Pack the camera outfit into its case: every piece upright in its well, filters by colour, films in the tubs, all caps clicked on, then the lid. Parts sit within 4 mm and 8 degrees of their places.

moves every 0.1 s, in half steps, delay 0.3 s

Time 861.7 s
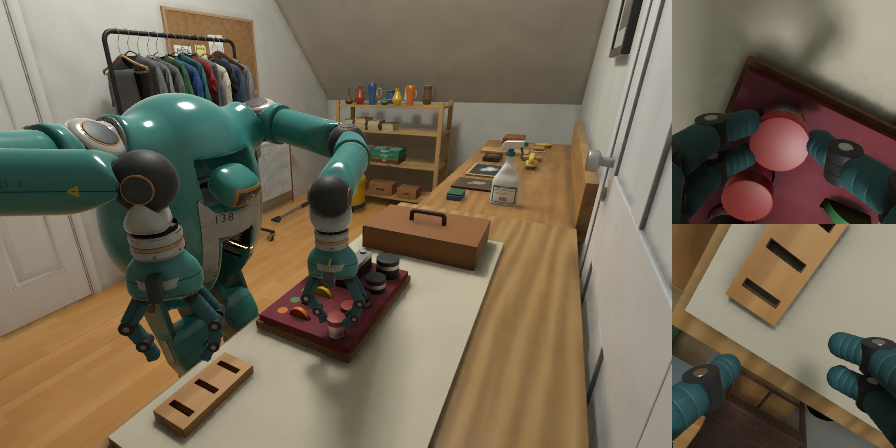C522 R447587353499600500599500517054t500464645i512535646m488535646e372523343 L499607397502600497401502512028t500522644i512478646m488476646e506539472

hold
L500502500t500484494i500512496m500513496
L500504500t500501500i500501500m500501500
Lt500501500i500499500m500499500
Lt500502500i500497500m500497500
Lt500502500i500496500m500496500
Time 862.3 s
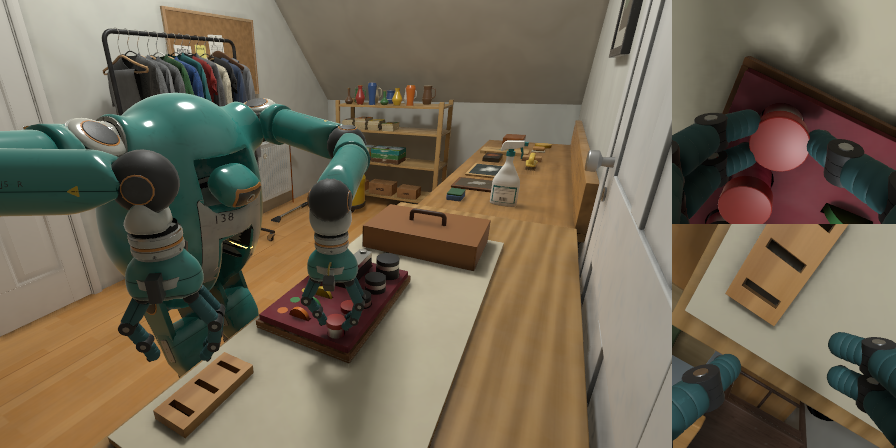C522 R446587353500600500599500517054t500464645i512535646m488535646e372523343 L499608397502600497401503512028t500522644i512478646m488476646e506540472

L500498500t500504500i500495500m500495500
L501478502t500506500i500495500
L507462508t500505501
L523468533503500501500i500498501
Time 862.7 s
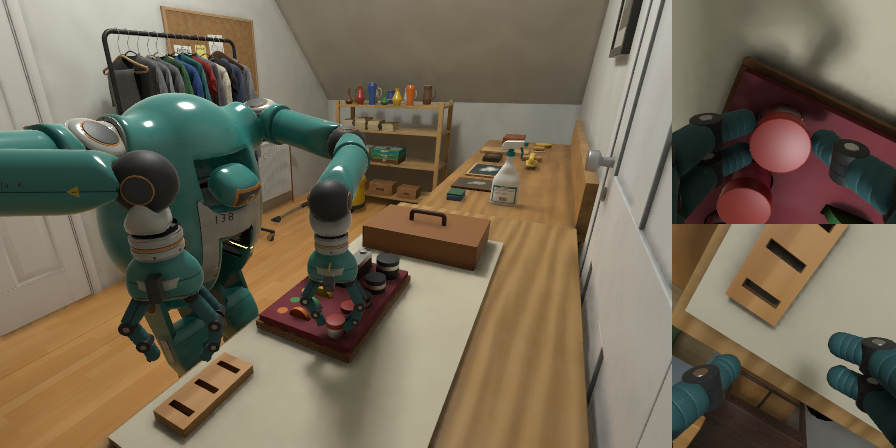C522 R446587353499600501599500517054t500464645i512535646m488535646e372523343 L499608397502600497401502512035t500526644i512474646m488473646e506540472

L537482557504500502500
L536500555504500502500
L524512539504500502500
L511512519
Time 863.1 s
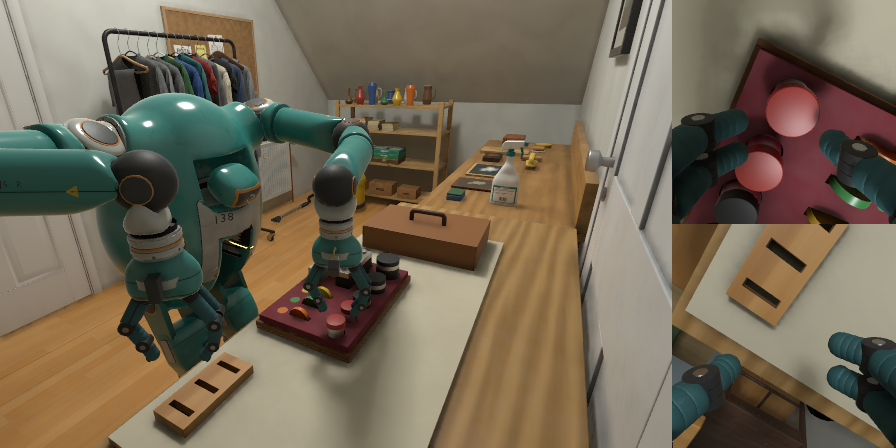C522 R446587353500600501599500517054t500464645i512535646m488535646e372523343 L503602402502600498401502512044t500531645i512470646m488470646e509537475

hold
hold
hold
Lt500496500i500505500m500504500
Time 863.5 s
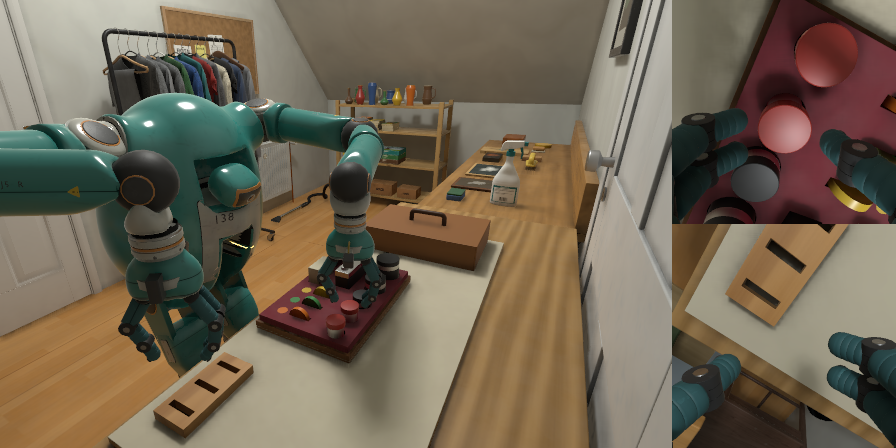C522 R447587353499600501599500517054t500464645i512535646m488535646e372523343 L507603409500600499401500512045t500531645i512470647m488470646e514537483

Lt500488500i500513500m500511500
Lt500488500m500511500
Lt500488500i500511500m500511500
Lt500495500m500505500
Lt500496500m500504500
